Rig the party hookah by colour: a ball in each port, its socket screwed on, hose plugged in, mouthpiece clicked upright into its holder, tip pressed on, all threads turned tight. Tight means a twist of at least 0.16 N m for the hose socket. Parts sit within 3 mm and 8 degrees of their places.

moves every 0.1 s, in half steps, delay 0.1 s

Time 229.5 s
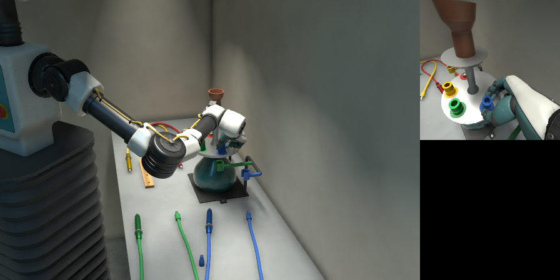C526 R513674593457584533561501579027t515526624i524568625m506568626r490540566l479540559e468630495

R498496508501430498500
R496498507501430498500
R496498507500436500500l501500500
R496496507498444499500
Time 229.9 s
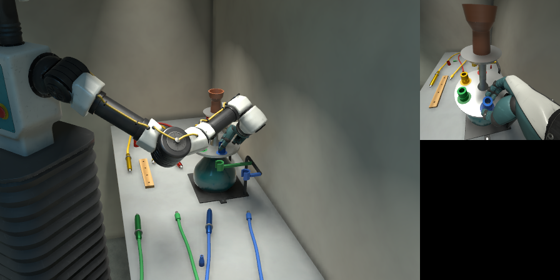C526 R513674594446584510517500599027t515526624i524568625m506568626r490540566l478539559e471635519

R494496503498454499500
R493494501498472499500
hold
hold
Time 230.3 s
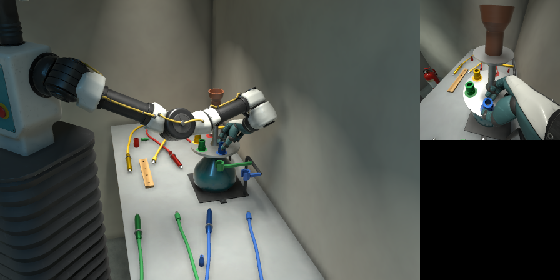C526 R512674595446584492485500599027t515526625i524568625m506568626r490540566l479539559e473629540

hold
hold
Rt500502500m500498500
R496496500500504500500t500505500i500496501m500494500
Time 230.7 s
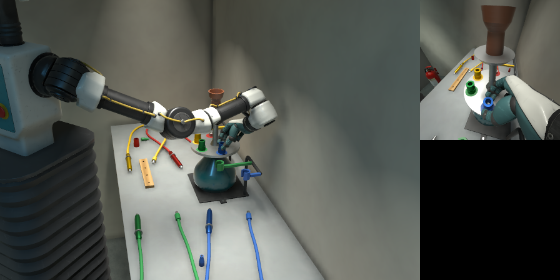C526 R512674594446584491484500599027t515526625i524568625m506568626r490540566l479539559e473628541

R496496498500508500500t500505500
R497496494501518498500t500501500i500495500m500494500
R497496494501528498500i500493499m500499499
R497496492500544500500i500493500
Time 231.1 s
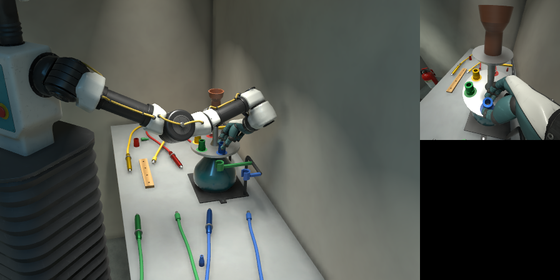C526 R513674595446584495491500600021t515528625i524564626m506564626r490540566l479539559e472631536

R498498490500558500500t500505499i500498500m500495498
R497496489500564500500t501514496i499496498m500491497r500500498l500500499
R494496490500566500500t502521494i498491496m499488496r500500497l501500497
R495498493500568500500t502521493i497488495m499486494
